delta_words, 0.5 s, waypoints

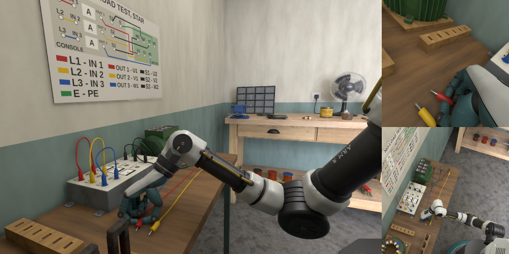R -129 312 411, 1 95 -30, -100 -1 -7, 0, tips 18 35 104, 19 57 106, 6 44 71, -10 41 64, -21 39 57. Base. Camera 306, 0 17 99, 100 2 0

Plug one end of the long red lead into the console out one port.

R right 1 down 3 ccw 1 close 1t501514494i502488494m500500494r500500495l501501496 B500500500
